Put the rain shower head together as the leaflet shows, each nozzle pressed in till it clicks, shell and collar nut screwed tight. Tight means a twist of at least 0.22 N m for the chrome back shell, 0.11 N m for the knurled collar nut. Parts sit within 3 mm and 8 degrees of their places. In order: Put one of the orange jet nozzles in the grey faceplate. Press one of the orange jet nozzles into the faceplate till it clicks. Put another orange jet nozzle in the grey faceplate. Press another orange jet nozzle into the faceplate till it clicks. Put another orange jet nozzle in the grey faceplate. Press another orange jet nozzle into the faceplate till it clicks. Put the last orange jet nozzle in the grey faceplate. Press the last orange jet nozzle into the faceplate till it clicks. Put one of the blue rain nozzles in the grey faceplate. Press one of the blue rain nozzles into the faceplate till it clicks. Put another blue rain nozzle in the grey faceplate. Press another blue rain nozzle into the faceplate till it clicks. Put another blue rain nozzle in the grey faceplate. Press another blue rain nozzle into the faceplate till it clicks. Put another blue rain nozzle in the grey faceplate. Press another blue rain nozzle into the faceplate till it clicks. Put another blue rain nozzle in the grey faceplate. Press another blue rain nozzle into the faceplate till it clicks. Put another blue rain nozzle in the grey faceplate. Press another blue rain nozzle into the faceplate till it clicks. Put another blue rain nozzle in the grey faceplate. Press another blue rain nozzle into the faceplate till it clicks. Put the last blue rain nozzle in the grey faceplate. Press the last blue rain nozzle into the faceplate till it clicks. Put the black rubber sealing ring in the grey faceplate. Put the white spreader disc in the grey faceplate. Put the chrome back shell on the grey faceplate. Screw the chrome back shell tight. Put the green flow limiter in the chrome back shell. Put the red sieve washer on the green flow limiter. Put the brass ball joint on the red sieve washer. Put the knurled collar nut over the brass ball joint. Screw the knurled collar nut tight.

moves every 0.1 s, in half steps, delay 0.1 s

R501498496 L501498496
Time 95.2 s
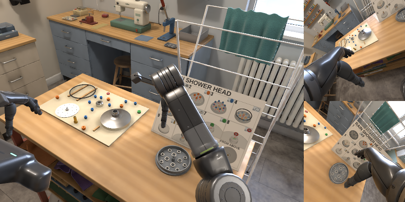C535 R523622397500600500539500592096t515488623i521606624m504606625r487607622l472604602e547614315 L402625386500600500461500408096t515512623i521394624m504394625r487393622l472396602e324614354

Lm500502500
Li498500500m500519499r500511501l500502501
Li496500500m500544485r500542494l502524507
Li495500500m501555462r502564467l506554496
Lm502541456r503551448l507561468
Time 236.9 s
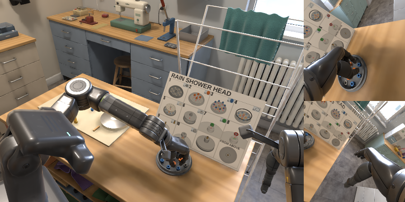C535 R586623339500600500555500584096t515488623i521606624m504606625r487607622l472604602e566623258 L534671388500600500404500471015t514474624i515431626m506456574r490459565l478461559e439615418

L448438559500482500500
L427462587500480500500
L414484604500482500500
L411492608500482500500e398510520
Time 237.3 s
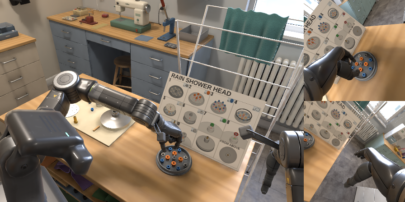C535 R586623339500600500555500584096t515488623i521606624m504606625r487607622l472604602e566623258 L520662404501600500409500458016t515475624i515431626m506456574r490459566l478461559e423613422

L412498604500482500500t500499500
L412498604502482500500
L412500606501482502500
L412498606500480502500e414522497
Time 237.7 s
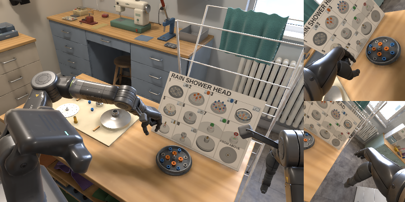C535 R586623339500600500555500584096t515488623i521606624m504606625r487607622l472604602e566623258 L505662424501600500414501448015t515474624i515431626m506456574r490459566l478461559e402617424

L412498604500482500500e421520493
L412498606500482500500e430522491
L412496606500482500500e439520489
L412498604502480500500e449520489
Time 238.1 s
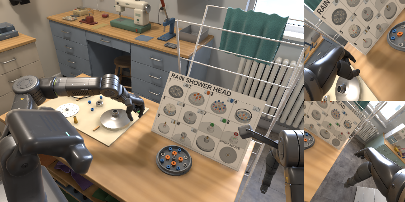C535 R586623339500600500555500584096t515488623i521606624m504606625r487607622l472604602e566623258 L486662446501600499422500437015t515474624i515431626m506456574r490459566l478461559e387621422

L414498602502482500500e459518490
L414500604500482500500e466514489
L412498606500480500500
L412498604502480500500
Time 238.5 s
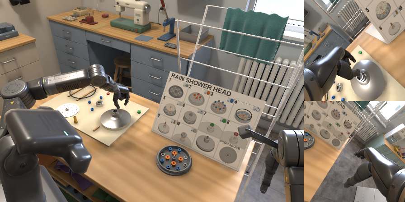C535 R586623339500600500555500584096t515488623i521606624m504606625r487607622l472604602e566623258 L468662468501600499431500428015t515474624i515431626m506456574r490459566l478461559e379624420

L412496604502482500500
L414498602502482500500
L417502601502480500500e509500506
L423514592501480502500e515496508
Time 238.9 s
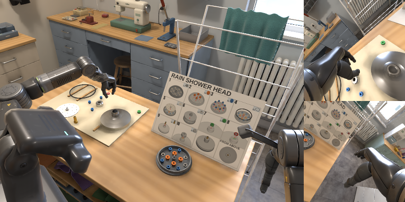C535 R586623339500600500555500584096t515488623i521606624m504606625r487607622l472604602e566623258 L450662490501600500442500419015t515474624i515431626m506456574r490459566l478461559e378626420

L441528572502482500500
L457544549502482500500
L477546525502488500500
L492538508502492500500
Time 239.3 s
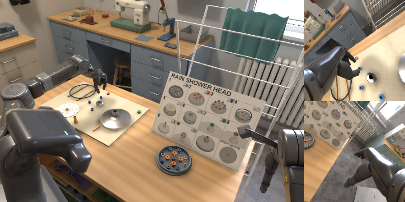C535 R586623339500600500555500584096t515488623i521606624m504606625r487607622l472604602e566623258 L439670505500600500453500412015t515474624i515431626m506456574r490459566l478461559e380628421

L498520500
L500506498
hold
hold
